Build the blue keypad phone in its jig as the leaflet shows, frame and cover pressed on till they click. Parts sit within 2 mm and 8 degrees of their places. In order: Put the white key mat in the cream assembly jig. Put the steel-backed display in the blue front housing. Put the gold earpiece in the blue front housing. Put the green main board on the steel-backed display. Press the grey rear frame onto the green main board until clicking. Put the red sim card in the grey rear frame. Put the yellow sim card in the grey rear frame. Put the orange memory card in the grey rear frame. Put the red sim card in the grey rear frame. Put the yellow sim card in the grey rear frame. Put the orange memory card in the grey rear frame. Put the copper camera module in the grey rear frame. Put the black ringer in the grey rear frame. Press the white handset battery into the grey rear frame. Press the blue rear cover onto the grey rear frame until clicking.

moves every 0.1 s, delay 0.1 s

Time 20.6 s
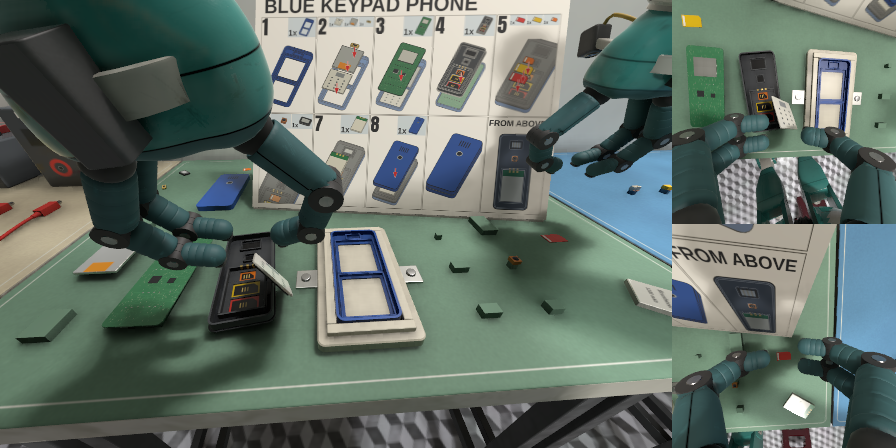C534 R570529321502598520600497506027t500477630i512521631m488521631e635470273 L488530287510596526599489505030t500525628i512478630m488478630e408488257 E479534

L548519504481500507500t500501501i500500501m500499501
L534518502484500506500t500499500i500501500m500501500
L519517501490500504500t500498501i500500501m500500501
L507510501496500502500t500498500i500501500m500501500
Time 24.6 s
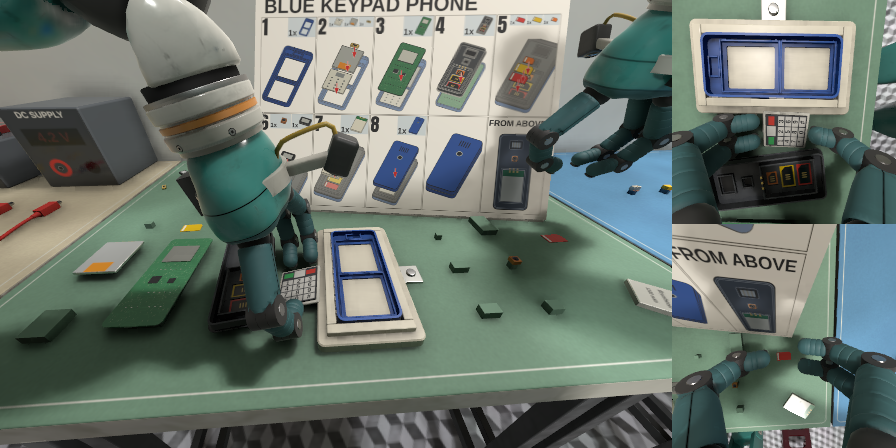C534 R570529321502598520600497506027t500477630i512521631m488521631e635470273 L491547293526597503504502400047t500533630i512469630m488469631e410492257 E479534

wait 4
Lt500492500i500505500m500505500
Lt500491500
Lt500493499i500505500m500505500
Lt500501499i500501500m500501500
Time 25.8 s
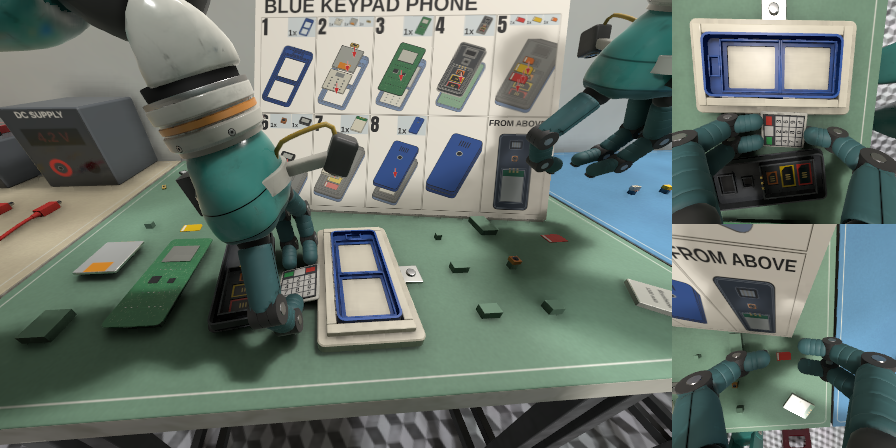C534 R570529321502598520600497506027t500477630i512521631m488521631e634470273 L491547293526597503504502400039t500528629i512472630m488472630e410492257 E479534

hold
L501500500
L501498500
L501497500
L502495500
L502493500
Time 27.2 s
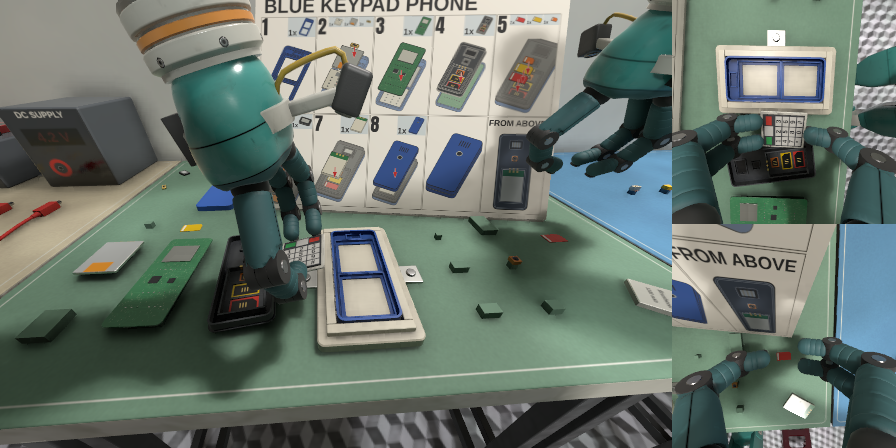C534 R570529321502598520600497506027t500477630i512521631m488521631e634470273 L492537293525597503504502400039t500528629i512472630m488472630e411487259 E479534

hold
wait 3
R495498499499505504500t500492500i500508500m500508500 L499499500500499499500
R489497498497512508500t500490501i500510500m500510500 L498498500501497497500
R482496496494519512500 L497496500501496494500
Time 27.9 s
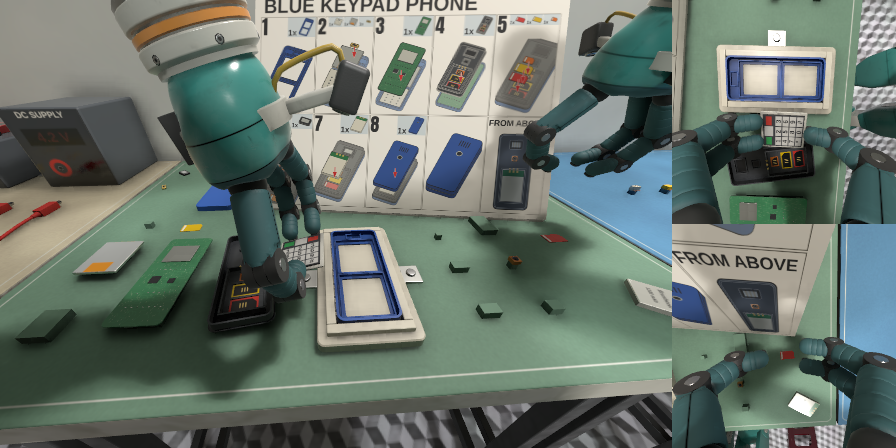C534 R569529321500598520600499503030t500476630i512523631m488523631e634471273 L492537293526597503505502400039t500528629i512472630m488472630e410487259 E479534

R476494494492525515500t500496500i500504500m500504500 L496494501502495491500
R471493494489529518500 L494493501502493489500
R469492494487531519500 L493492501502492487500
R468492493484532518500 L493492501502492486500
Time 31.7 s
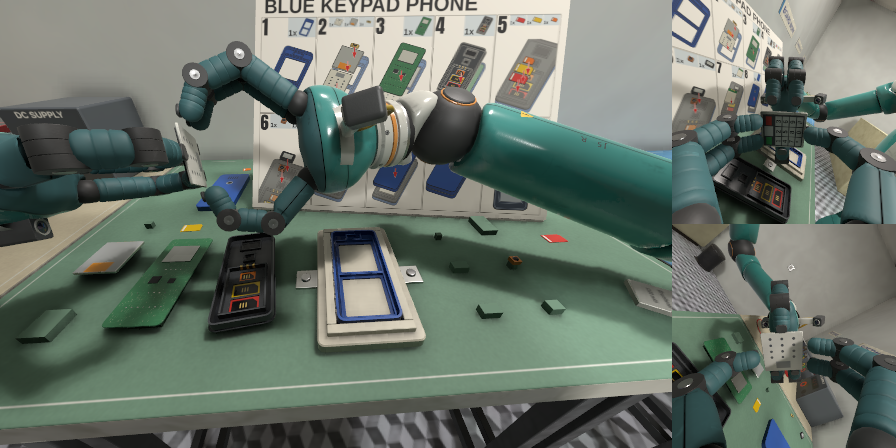C534 R472517297406502466482411543046t500468630i512531631m488531631e592528281 L473517298593500537533456417039t500528629i512472630m488472630e398528205 E479534

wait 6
R501500501
hold
hold
hold
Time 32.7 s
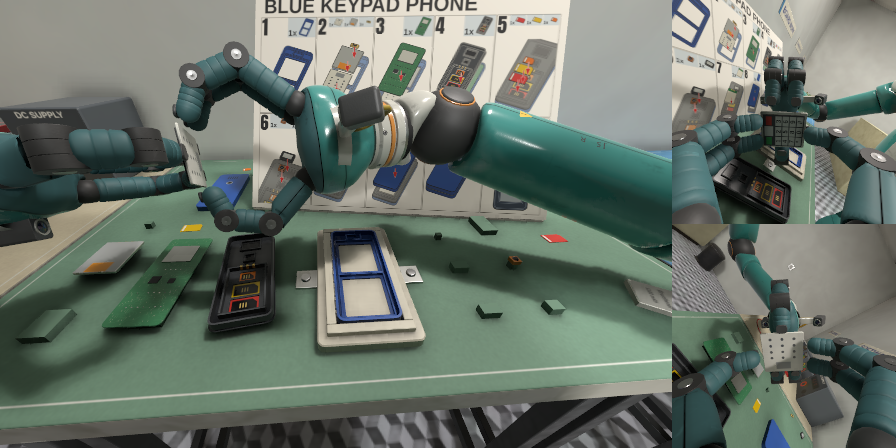C534 R472517297406503466482411543046t500468630i512531631m488531631e592528281 L473517298593500537533456417039t500528629i512472630m488472630e398528205 E479534

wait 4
Rt500507500i500491500m500491500
Rt500500501i500499500m500499500 Lt500498500i500503499m500503499
Rt500503499i500496499m500496499
Rt500505500i500495500m500495500
Rt500505499i500495500m500495500
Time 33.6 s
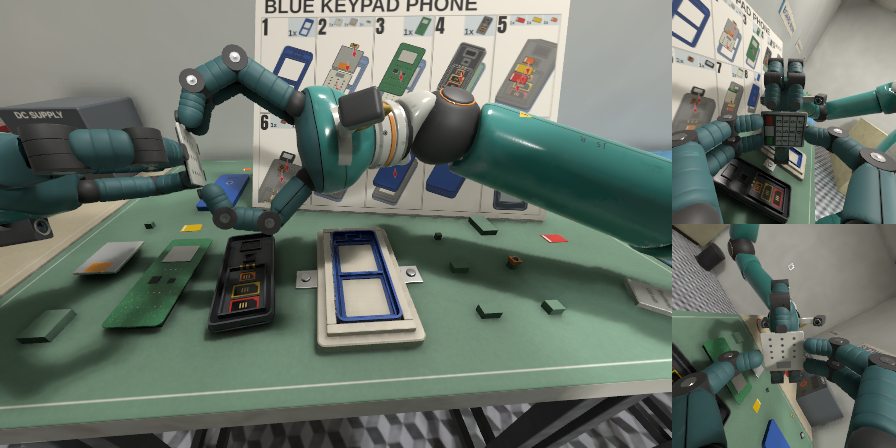C534 R472517297406503466482411543040t500470630i512527631m488527631e592528281 L473517298593500537533456417039t500528630i512472630m488472630e398528205 E479534

Rt500504500i500495500m500495500
Rt500501499i500499499m500499499
Rt500503498i500498499m500498499
hold
Rt500504498i500497499m500496498 L500500500
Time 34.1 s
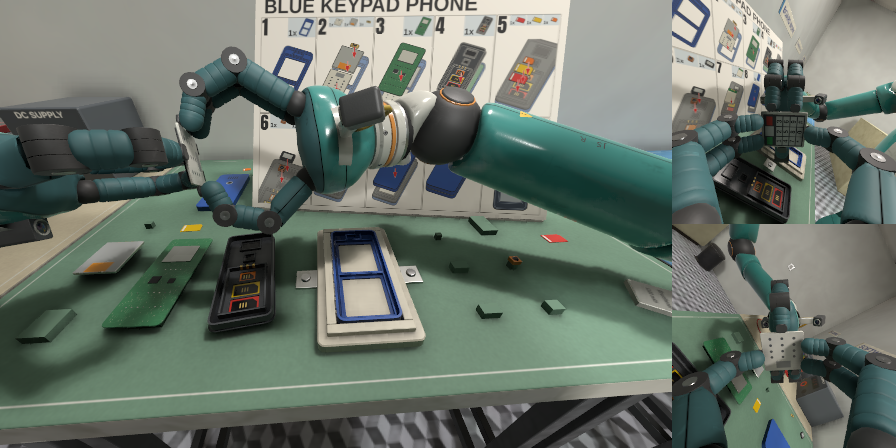C534 R472517297406502466482411543035t500472630i512524631m488524631e592528281 L473517298593500537533456417039t500528630i512472630m488473630e398528205 E479534

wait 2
Lt500499500i500501500m500501500
Lt500499500i500501500m500500501
Lt500502500i500498500m500498500
Lt500503500i500497500m500497500
Lt500504500m500496500
Li500498500
hold
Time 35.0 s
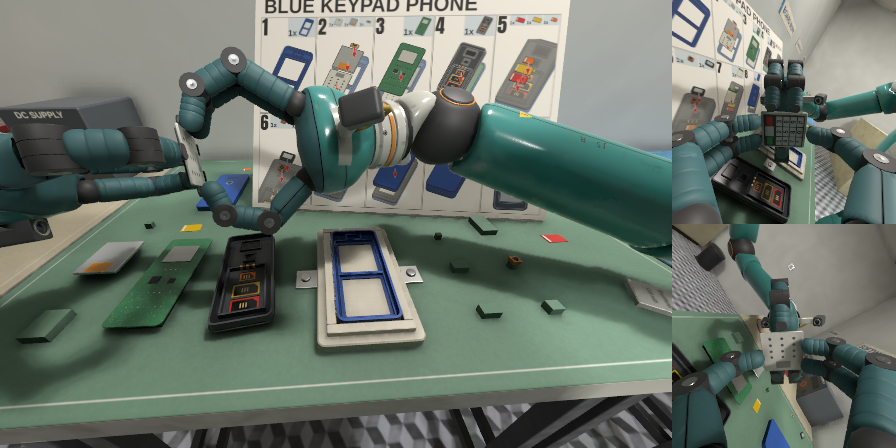C534 R472517297406502466482411543035t500472630i512524631m488524631e592528281 L473517298593500537533456417045t500532630i512470630m488469630e398528205 E479534

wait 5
R501500500 L497500499
R502500500 L494500498
R504500501 L490500496
R505500502501500500500 L487500495
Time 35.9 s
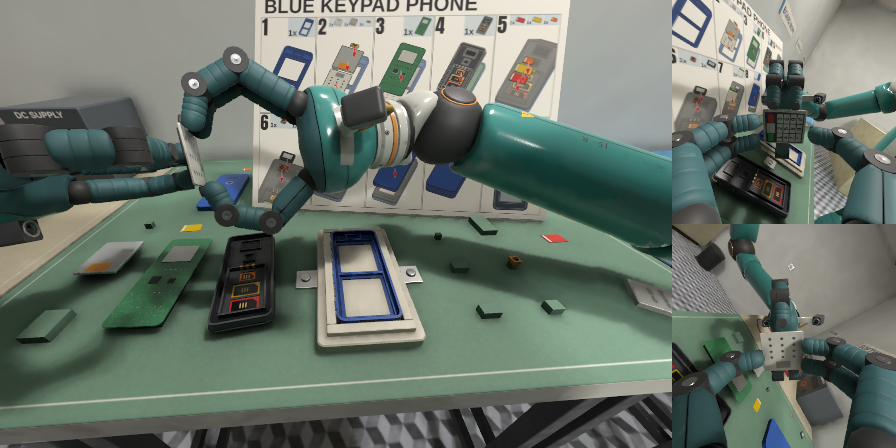C534 R473517297406502466482411543035t500472630i512524631m488524631e592528281 L471517297593500537533456417046t500532630i512469630m488469630e398528205 E479534

R505500501505500501500 L483500493
R503500500509500501500 L481500493
R503501499513499501500 L486500496498500501500
R503501499518499502500e501500499 L493500500497501503500
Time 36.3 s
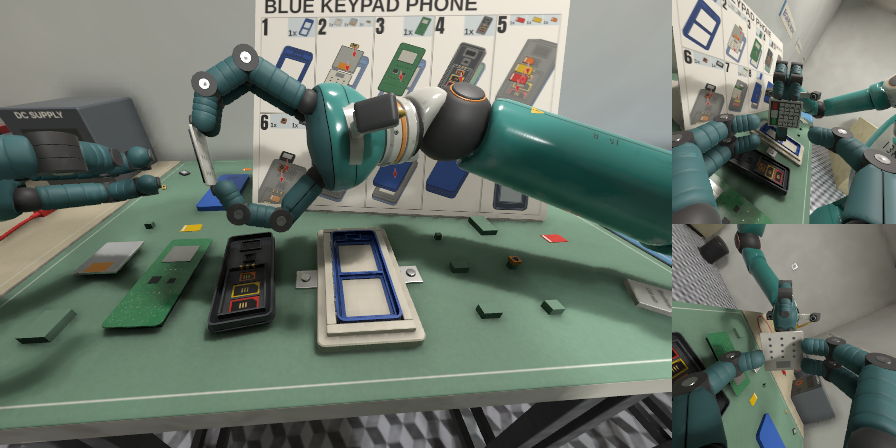C534 R475517298406505467483407534035t500472630i512524631m488524631e593528280 L464517294593501537533455417046t500532630i512469630m488469630e396527200 E479534

R505501499526498503500 L495500502495500505500
R507501498534497504500 L495501502493500506500
R508502497539495504500 L493501502491499508500
R508502497540493504500 L491501503489499510500
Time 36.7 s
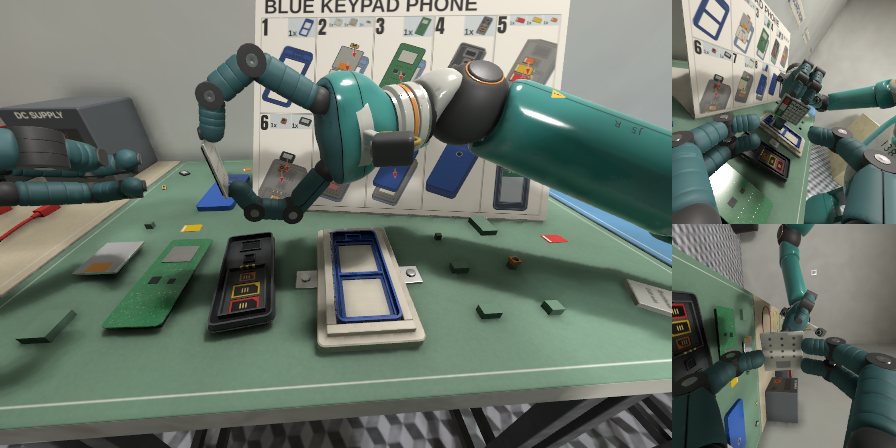C534 R477518297407514467488401490035t500472630i512524631m488524631e595527281 L461518295593511536537451421046t500532630i512469630m488469630e391522201 E479534

R508501498540492504500 L490502503488499511500
R508502498540490504500e504494505 L490503503488499511500
R508502498541488504500e503494505 L490503503488498512500
R507502497540487503500e503493506 L490503504488497512500
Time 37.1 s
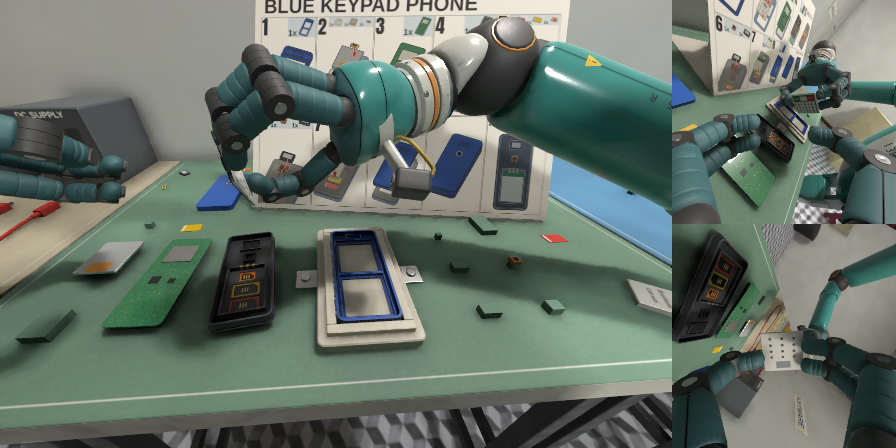C534 R481519296410529467500425434035t500472630i512524631m488524631e598524283 L456519296588532534547444431046t500532630i512469630m488469630e383510205 E479534

R507502497539486503500 L491503504488497511500
R508503498539485503500 L491505503489497511500
R507502498538483504500 L491505503489496512500
R507503497537481503500 L492505503489496512500
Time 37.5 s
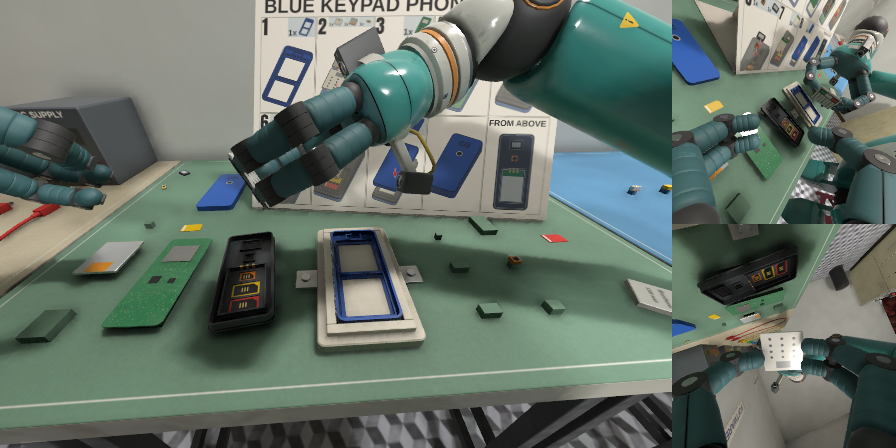C534 R485521295415543470521476405035t500472630i512524631m488524631e599520285 L452521298579552531560442444046t500532630i512469630m488469630e379499210 E479534

R507503497537480503500 L492505503489496512500
R507503498537479503500 L492506503489496512500
R507503498535478502500 L492506503490495512500
R507504497534477502500 L493507503491495512500
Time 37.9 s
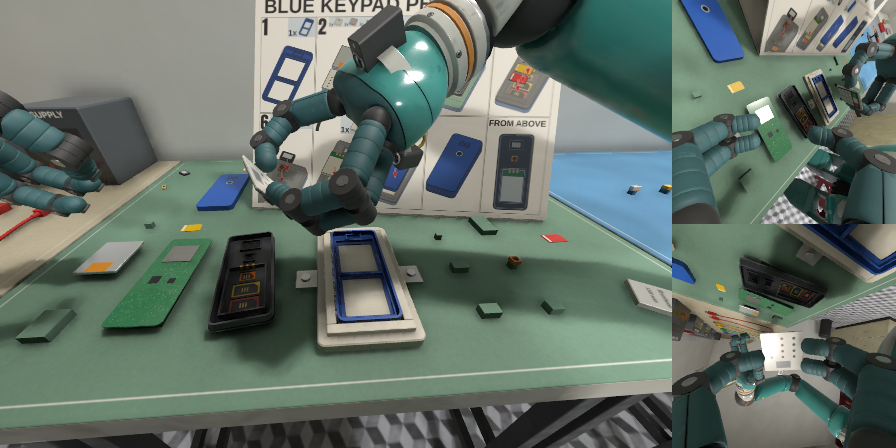C534 R487522294421554472546523415035t500472630i512524631m488524631e600516289 L448524299568568526571445457046t500532630i512469630m488469630e377490216 E479534

R507504497534475502500 L493507503491494512500
R507504497533474501500 L494508503490494512500
R507503498532473501500 L494508503491494512500
R507504498531472500500 L494508503491494512500e505487518
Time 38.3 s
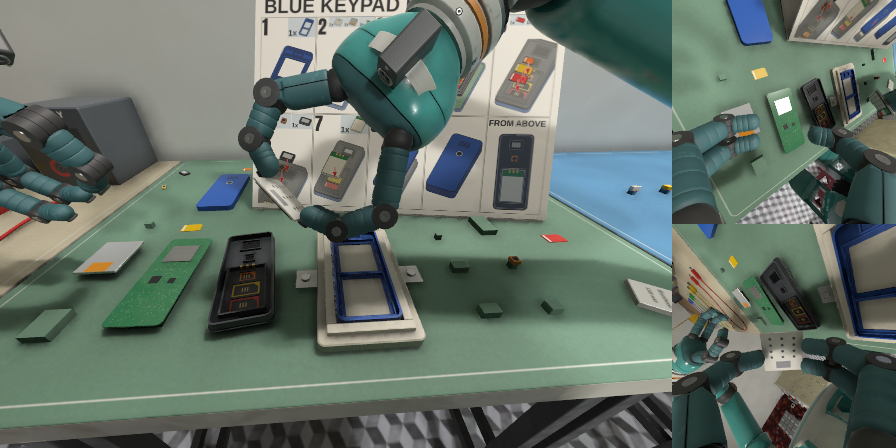C534 R491524293431568475572561467035t500472630i512524631m488524631e601510293 L445528300550584519585455473046t500532630i512469630m488469630e378484223 E479534

R506504498530470500500 L495508502492494513500
R506505498529469500500 L495508502492493513500
R506505498527469500500 L495508502493493513500
R506505497526468499500 L495509503493493513500
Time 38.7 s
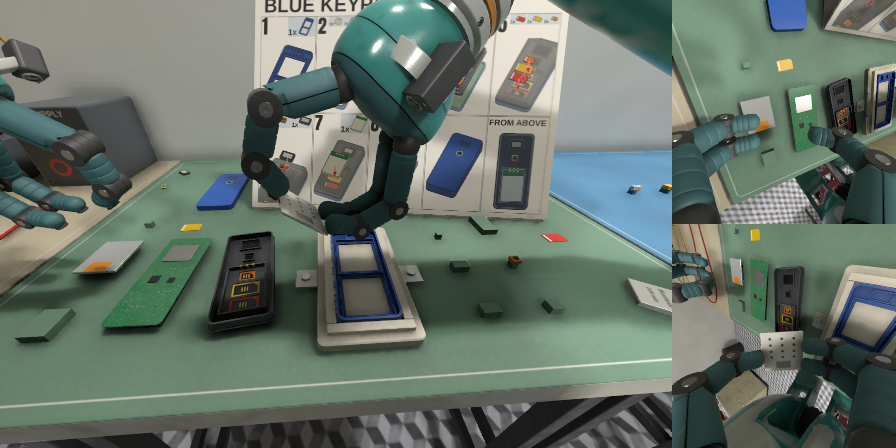C534 R494526292441578479572563530035t500472630i512524631m488524631e599505297 L442531301532594512594469487046t500532630i512469630m488469630e381479231 E479534

R506505497526466499500 L494509503493493513500
R506505498525465498500 L495509503493493513500
R505505498523465498500 L496509502494493513500
R505505498521465498500 L496509502495494512500
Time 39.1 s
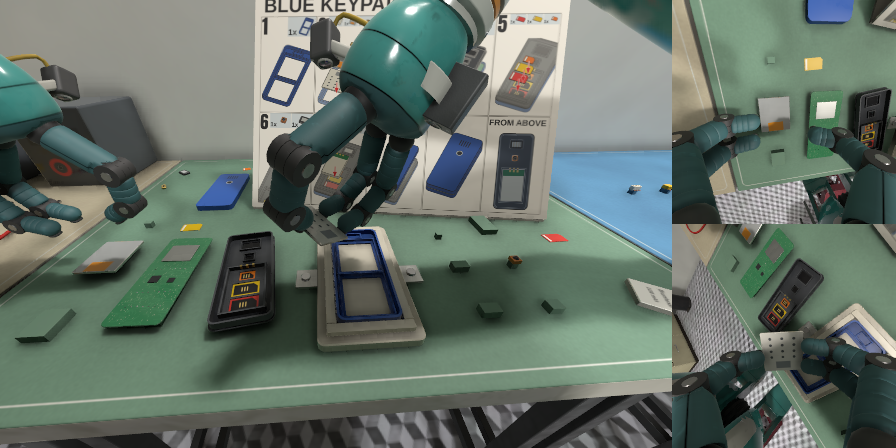C534 R497529291453587483543539581035t500472630i512524631m488524631e597500301 L439535302512599504599488500046t500532630i512469630m488469630e386477239 E479534

R506506498520464497500 L497509502497495509500
R506506497519463496500 L499509500498497506500
R505505497518462496500 L500506500
R505505498517461496500 L500502500
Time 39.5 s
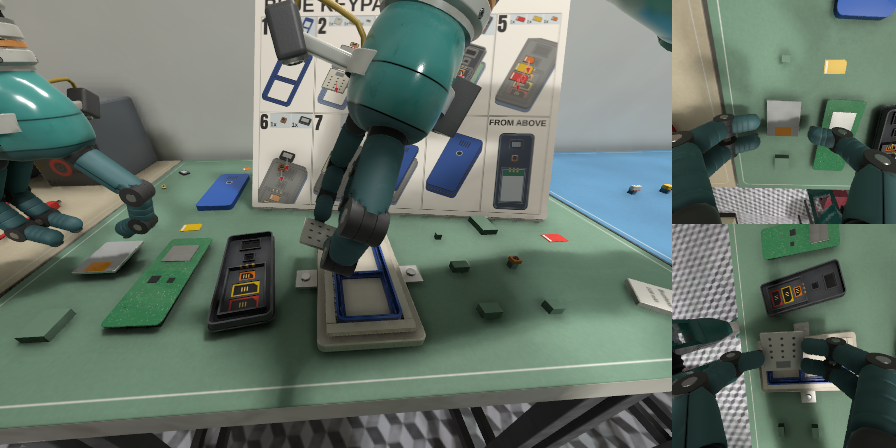C534 R500531290464592487500514599035t500472630i512524631m488524631e593495305 L437539302500600500600500506046t500532630i512469630m488469630e390477245 E479534

R505506498515461495500
R505506498513460495500
R505506498512460495500
R505506497511460494500
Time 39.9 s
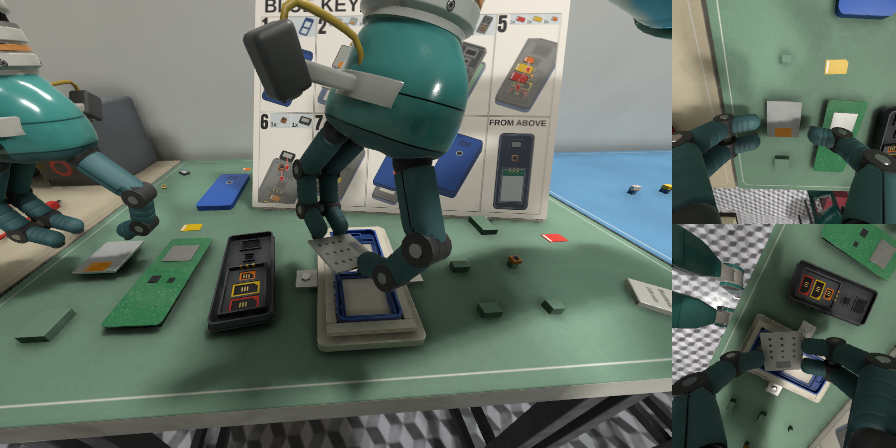C534 R503534290479597492437493577035t500472630i512524631m488524631e588491308 L437540302500600500600500506046t500532630i512469630m488469630e390477245 E479534

R505505497510460493500
R505505499508460493500
R504506499506462493500
R503507498505466493500
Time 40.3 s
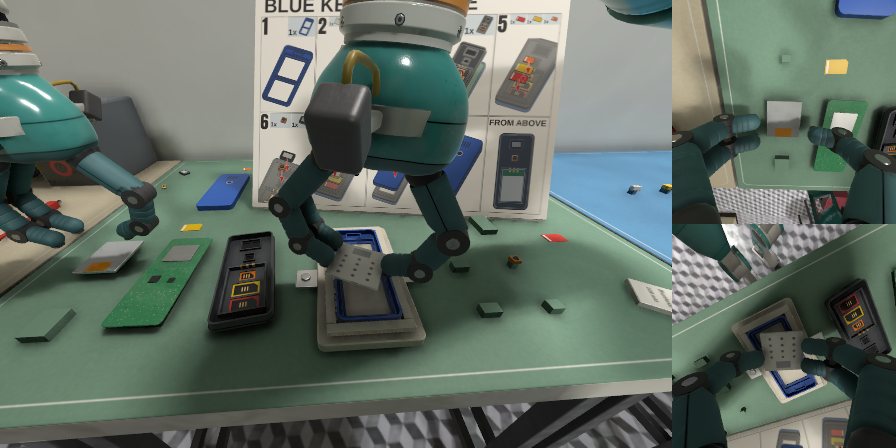C534 R505537289492600497404493526035t500472630i512524631m488524631e582488311 L438540302500600500600500506046t500532630i512469630m488469630e390477245 E479534

R502509499503475495500
R501509500501486497500
R500506500501493498500
hold
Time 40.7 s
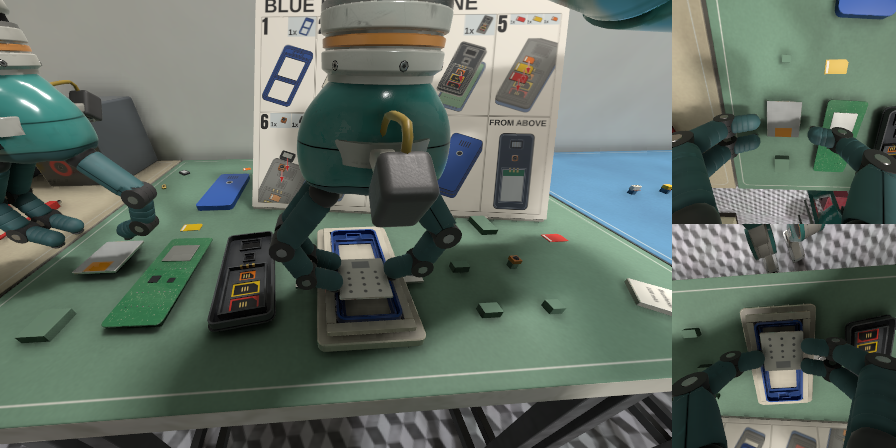C534 R506540289500600499400500494035t500472630i512524631m488524631e577487312 L438540302500600500600500506046t500532630i512469630m488469630e390477245 E479534

hold
hold
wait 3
R502506499500501500500
R504511499
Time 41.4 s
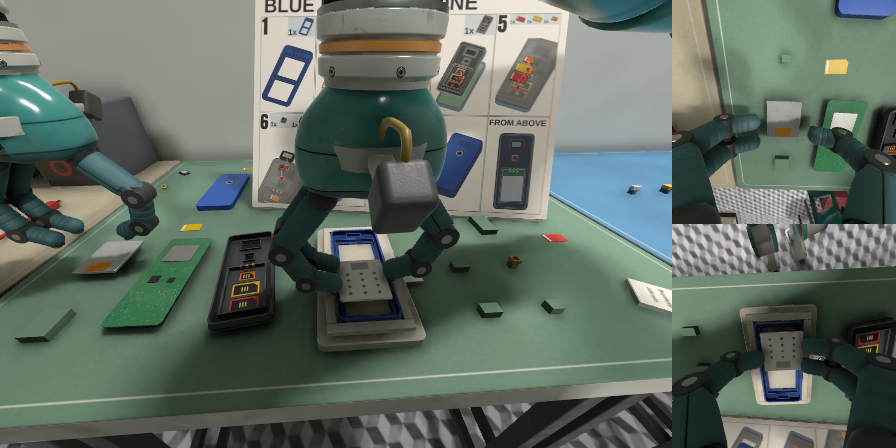C534 R506541289500600500400500493035t500472630i512524631m488524631e576487312 L437540302500600500600500506046t500532630i512469630m488469630e390477245 E479534

R503508500
hold
R500500500
hold
hold
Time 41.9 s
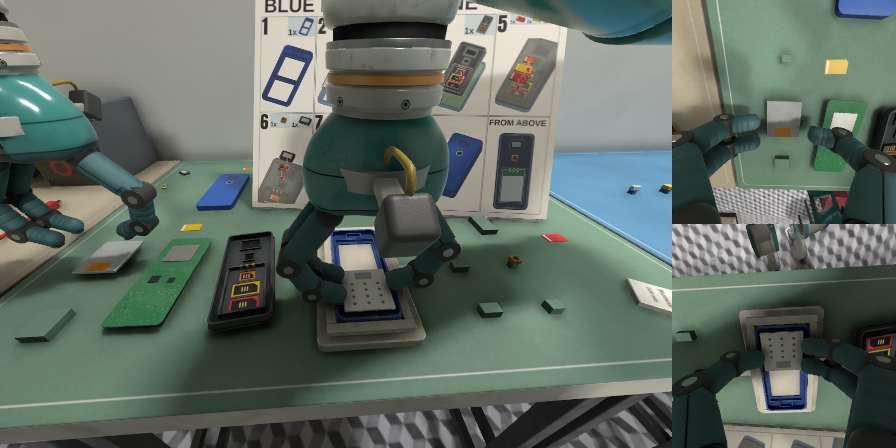C534 R507544288500600500400500494035t500472630i512524631m488524631e578489312 L438540302500600500600500506046t500532630i512469630m488469630e390477245 E479534

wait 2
Rt500502500i500498500m500498499
Rt500499500i500499500m500499500
Rt500498500i500502500m500502500
Rt500497500i500504500m500504500
Rt500495500i500507500m500507500
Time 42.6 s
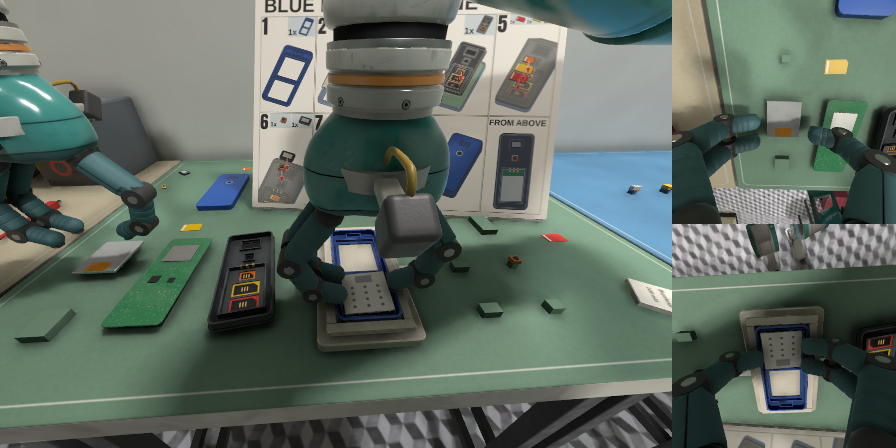C534 R507544288500600500400500494037t500471630i512525631m488525631e578489312 L437540302500600500600500506046t500532630i512469630m488469630e390477245 E479534

Rt500497500
hold
hold
hold
Rt500501500
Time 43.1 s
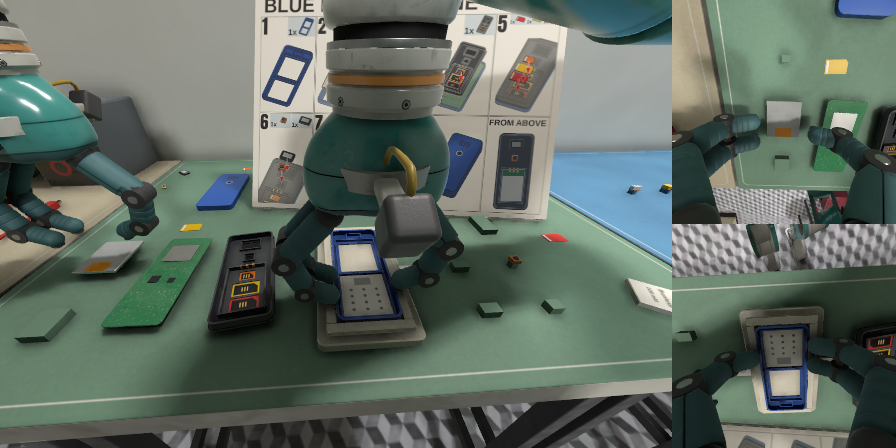C534 R507543288500600500400500494046t500468630i512531631m488531631e578489312 L437540302500600500600500506046t500532630i512469630m488469630e390477245 E479534

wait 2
L500507500500499500500
L499514500
L499515500500499500500
L500512500500499500500
hold
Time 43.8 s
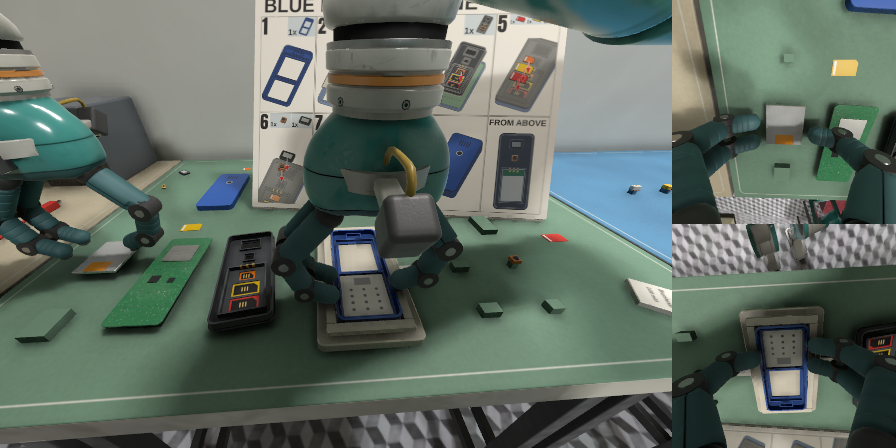C534 R507544288500600500400500494046t500468630i512531631m488531631e577489312 L437544302500600500600500508046t500532630i512469630m488469630e391480244 E479534

L500502500
L500500500
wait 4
Lt500493499i500508500m500508500
Lt500489499i500510500m500511500
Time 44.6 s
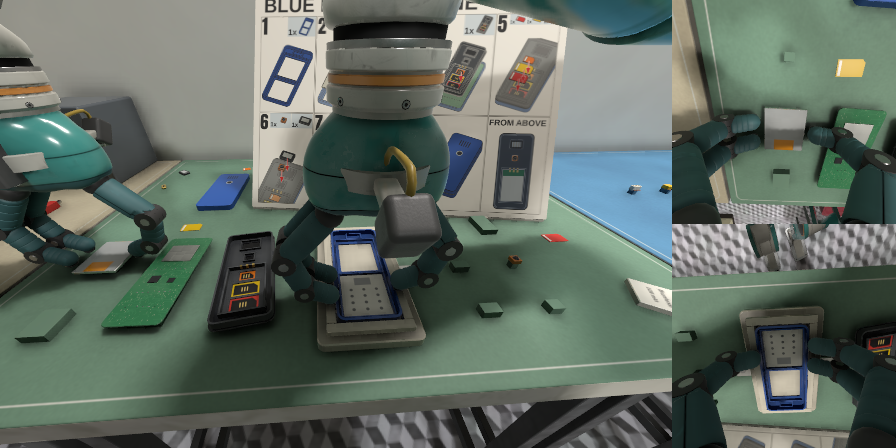C534 R507543288500600500400500494046t500468630i512531631m488531631e578489312 L437546302500600500600500508046t500532630i512469630m488469630e391481244 E479534

Lt500494500i500504501m500507501
Lt500499500i500501500m500501500
Lt500500499m500501499
Lt500498498i500503499m500503498
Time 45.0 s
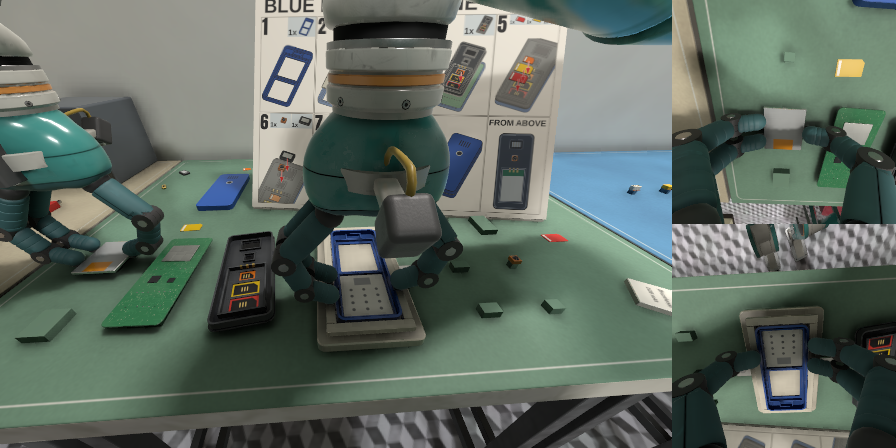C534 R507544288500600500400500494046t500468630i512531631m488531631e577489312 L437546302500600500600500508035t500527630i512475631m488475631e391481244 E479534

hold
Lt500497499i500503499m500503499
hold
hold
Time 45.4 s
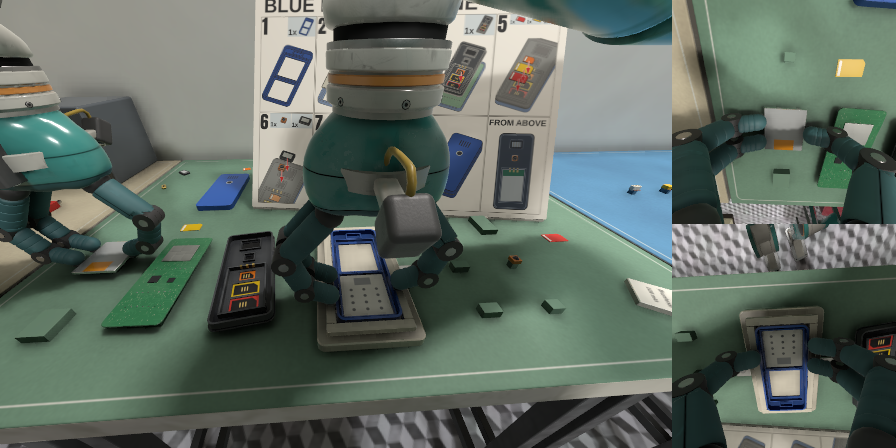C534 R507544288500600500400500494046t500468630i512531631m488531631e578489312 L437546302500600500600500508035t500527630i512475630m488475630e391481244 E479534

R501491501500504500500 L500499500
R504482504500510500500 L500497500
R512480512501521501500 L500492500
R520482520501532501500 L502487500501500500500
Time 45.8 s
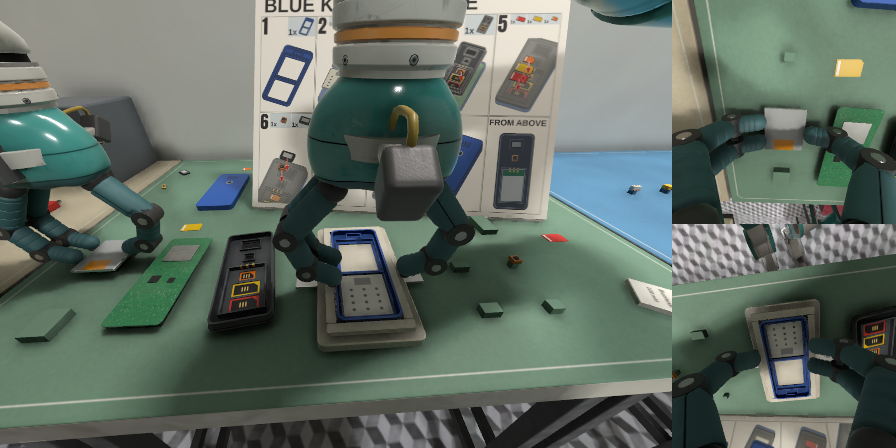C534 R508539289500600500400500501046t500468630i512531631m488531631e578486312 L437545302500600500600500508035t500528630i512475630m488475630e391480244 E479534

R525483524501538500500 L511482499508500501500
R528483525501540500500 L521479498515500501500
R532484523501540501500 L535477498519500500500
R534487520502540501500 L547477498520500498500
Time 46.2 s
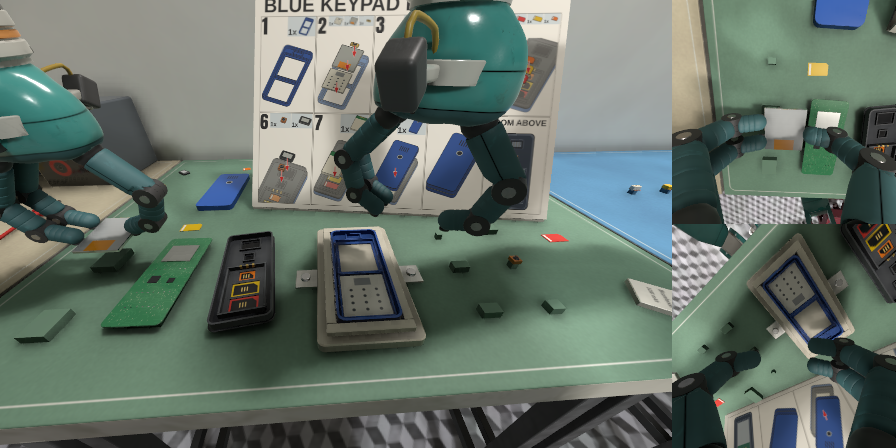C534 R520531300500600502419498559046t500468630i512531631m488531631e591480310 L444537302499599515600500508035t500528630i512475630m488475630e389477243 E479534

R537489516502541501500 L555480498515500496500
R539491514501541502500 L556484499507501495500
R540493512501541502500 L557492499502501495500
R540493511501540502500 L559500500499501495500
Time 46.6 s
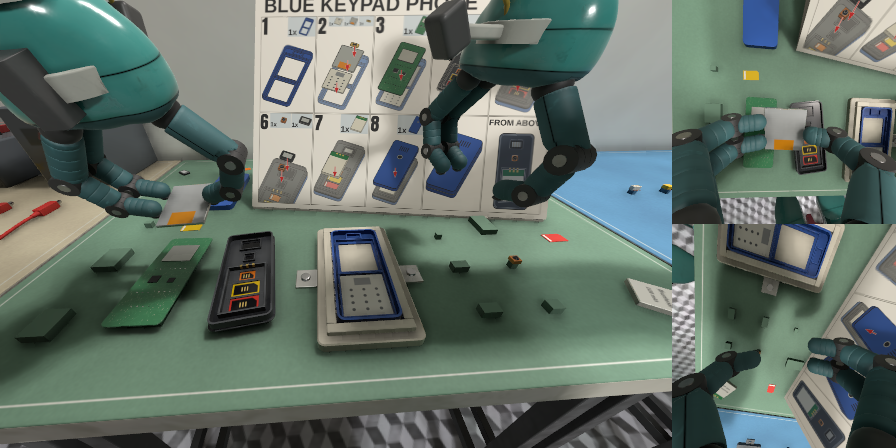C534 R536526308499600505469495595046t500468630i512531631m488531631e609472301 L468528302505594533600493507035t500528630i512475630m488475630e396478250 E479534

R538493511501538502500 L558510500494501497500
R534494510501535502500 L556517500490501499500
R526496508501527502500 L552519501484501503500
R518496506501519502500 L546519502480501506500
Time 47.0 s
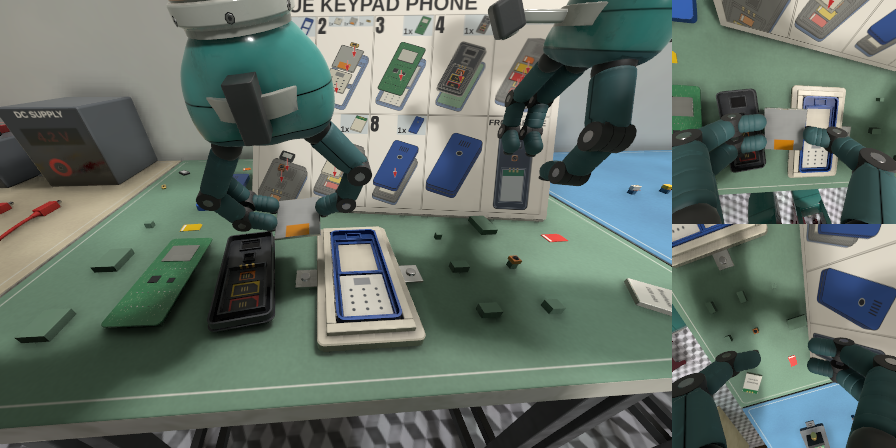C534 R552523312499600507524493597046t500468630i512531631m488531631e623462289 L493534302508597522599491507035t500528630i512475630m488475630e415482264 E479534

R510498503500510501500 L532518501483500506500
L518517500489500504500
L507511500495500502500
hold
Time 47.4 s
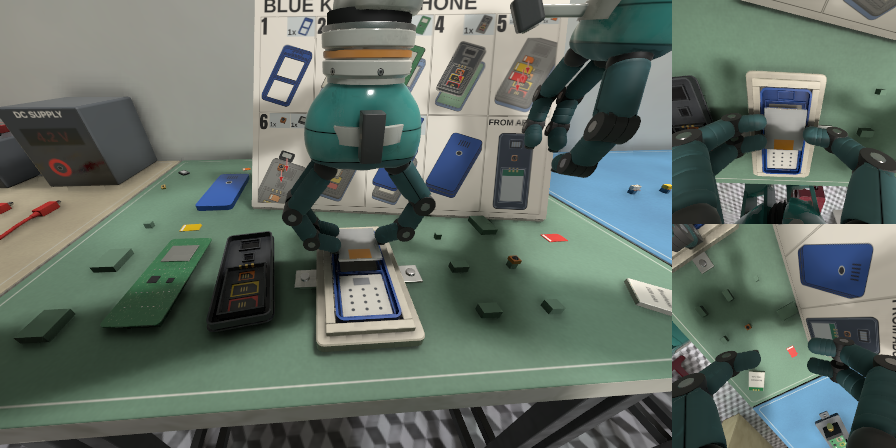C534 R556523313499600507537494593046t500468630i512531631m488531631e626457284 L505541302500600500600500507035t500528630i512475630m488475630e437483271 E479534

hold
hold
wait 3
L499503500
L499506501
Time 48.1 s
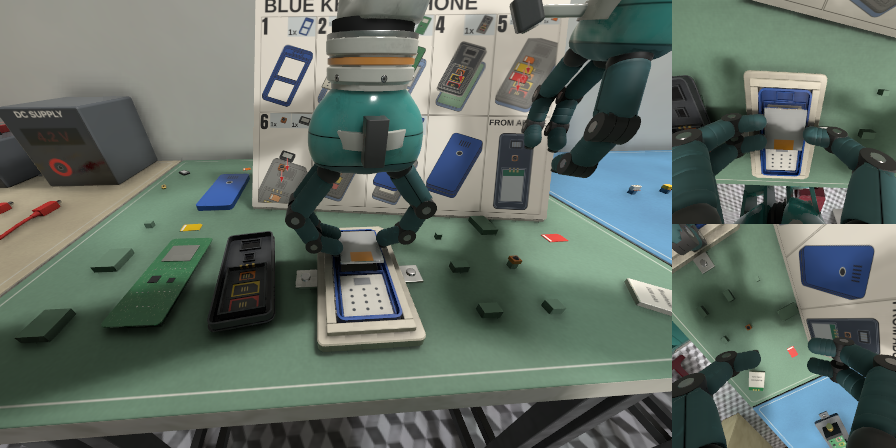C534 R556523313499600507536493593046t500468630i512531631m488531631e626457284 L505542302500600500600500507035t500528630i512475630m488475630e438484271 E479534

L499505501
hold
hold
hold
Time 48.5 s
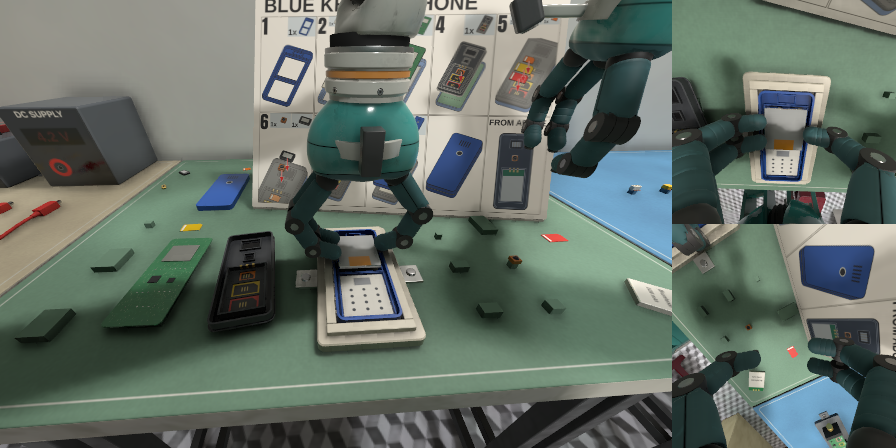C534 R556523313499600507536493593046t500468630i512531631m488531631e626457284 L505543302500600500600500507035t500528630i512475630m488475630e438485270 E479534

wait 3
Lt500498499i500502500m500501500
Lt500499500i500501500m500501500
Lt500502500i500498500m500498500
Lt500503500i500497500m500497500
Lt500505500i500494500m500494500
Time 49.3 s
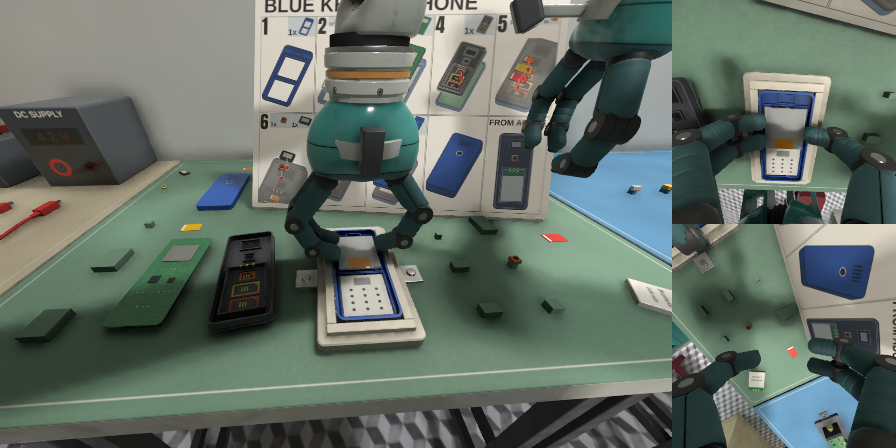C534 R556523313499600507536493593046t500468630i512531631m488531631e626457284 L505543302500600500600500507037t500528630i512475631m488474631e438485270 E479534

hold
Lt500502500
hold
hold
hold
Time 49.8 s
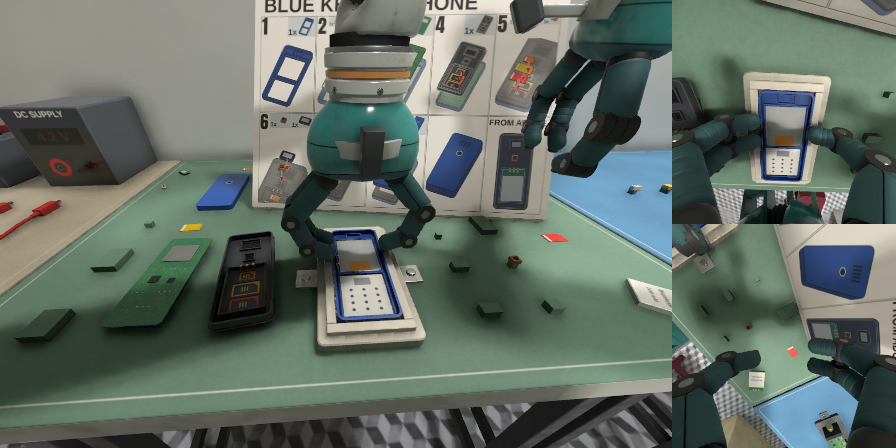C534 R556523313499600507536493593046t500468630i512531631m488531631e626457284 L505543302500600500600500507046t500532630i512469631m488469631e438485270 E479534

L499492499502500499500t500493500i500509500m500509500
L496484499505500498500t500490500i500512500m500512500
L487481498510500497500t500488500i500512500m500512500
L478482496514500495500t500497499i500501499m500501499
L469481494516500494500t500492496i500505497m500505497
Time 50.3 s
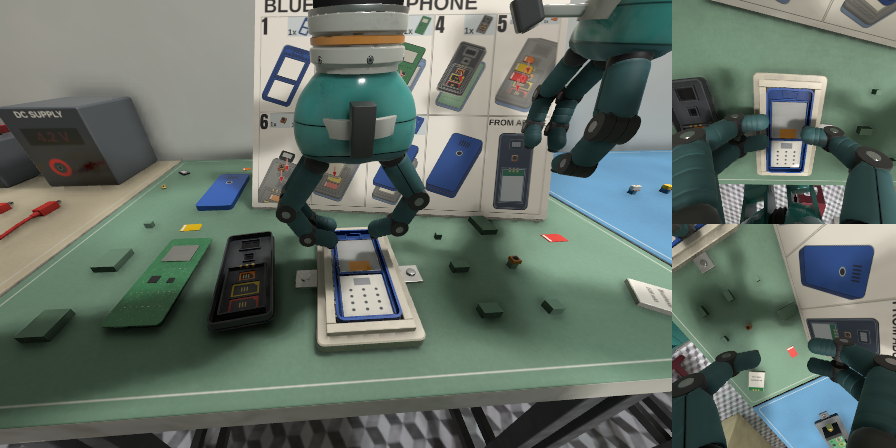C534 R556523313499600507536493593046t500468630i512531631m488531631e626457284 L503538302503600508600497507027t500523630i512479631m488479631e432482270 E479534

L462479493516500494500t500501500i500503500m500503500
L457478493512500497500t500499501
L453478493507499501500t500502501i500500501m500500501
L450483493502499503500t500491496i500507497m500507497
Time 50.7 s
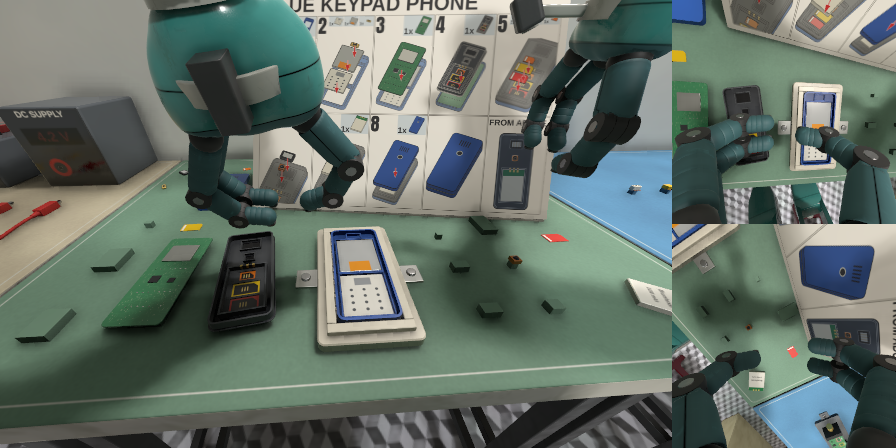C534 R556523313499600507536494593046t500468630i512531631m488531631e627457284 L489530300510595529599488506020t500520628i512482630m488482630e410479261 E479534

L449489493500500504500t500498500i500501500m500501500
L448497493499500506500t500496499i500504499m500504499
L447503493498499506500t500502503i500497502m500497502
L449509493498499506500
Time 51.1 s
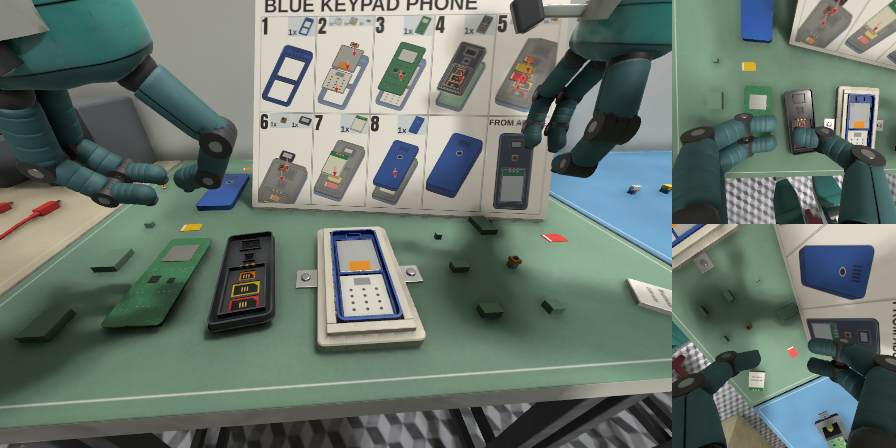C534 R556523313499600507536493593046t500468630i512531631m488531631e627457284 L464523296504594533600494506014t500516628i512486629m488486629e393474249 E479534

L452512494499499505500t500502501
L461512494500499504500
L471509495501499502500
L485504498501500501500
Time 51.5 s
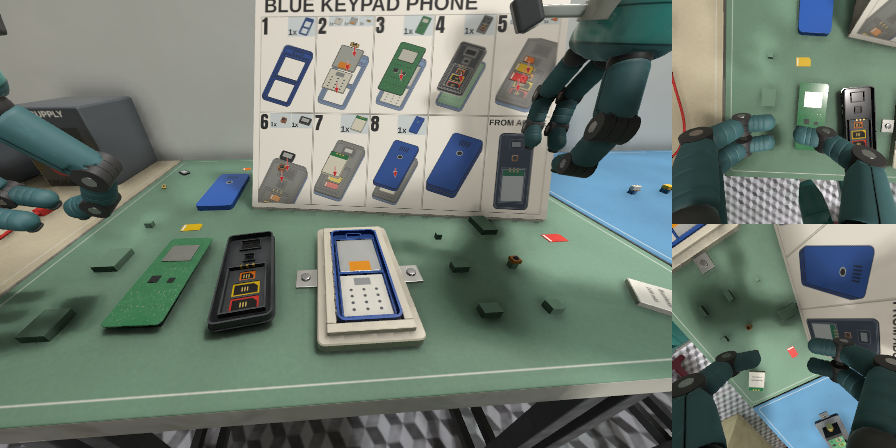C534 R556523313499600507536494593046t500468630i512531631m488531631e627457284 L445527293497595531600500508017t500518630i512483631m488483631e383473235 E479534

L496501500
hold
hold
L500500500
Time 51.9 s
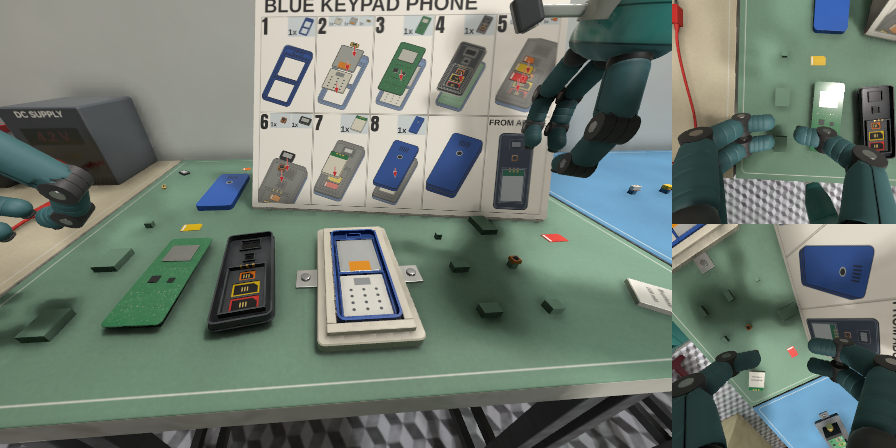C534 R556523313499600507536493593046t500468630i512531631m488531631e626457284 L439529292496595532600502507018t500518629i512483631m488483631e381473231 E479534

B500501493
B500502481
B500503467
B500505455
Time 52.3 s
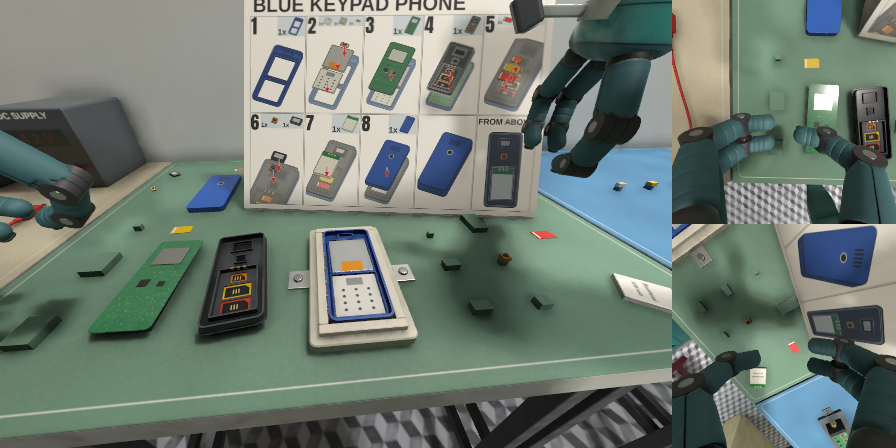C534 R557523312499600507537493593046t500468630i512531631m488531631e626457284 L440529293496595532600502506018t500518629i512483631m488483631e381472231 E479534

B500506444
B500506437
B500507431
B501508427
